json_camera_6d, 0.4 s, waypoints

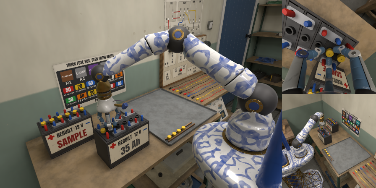R -140 145 811, 8 89 44, -77 34 -54, 25, tips 0 -20 145, 18 10 146, -18 10 145. Base. Camera 666, -4 -89 -45
{"arm": {"position": [-0.140, 0.145, 0.811], "rotation": [0.634, 0.292, -0.717, -0.769, 0.339, -0.542], "gripper": 0.025, "thumb": [0.000, -0.020, 0.145], "index": [0.018, 0.010, 0.146], "middle": [-0.018, 0.010, 0.145]}, "base": [0.000, 0.000, 0.000]}

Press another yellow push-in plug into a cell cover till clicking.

{"arm": {"position": [-0.141, 0.127, 0.802], "rotation": [0.635, 0.303, -0.711, -0.770, 0.325, -0.549], "gripper": 0.027, "thumb": [0.000, -0.023, 0.147], "index": [0.020, 0.011, 0.146], "middle": [-0.019, 0.011, 0.146]}, "base": [0.000, 0.000, 0.000]}
